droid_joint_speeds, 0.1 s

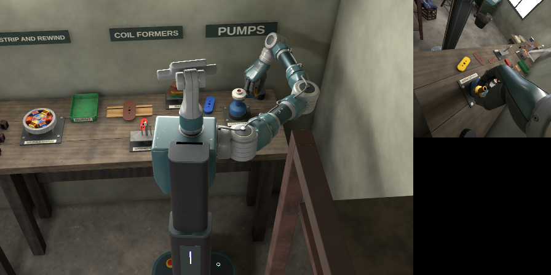R joints 86 46 -83 65 121 -105 -105, 544 -247 138, -1 1 -100, -63 78 1, 23, tips 15 27 124, 24 65 125, 6 66 125, -10 40 66, -21 39 60. Torso joints 656. Base. Camera -1061 -71 1545, 69 1 -73, 3 -100 1

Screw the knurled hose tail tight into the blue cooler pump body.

[0.28, 0.01, -0.44, 0.00, 0.27, 0.13, -0.05, 0.83, 0.001, -0.016, 0.001, -0.003, 0.016, -0.002, 0.000, -0.013, 0.000, 0.000, 0.000, 0.000, 0.000, 0.000, 0.000, -0.027, 0.000, 0.000, 0.00]
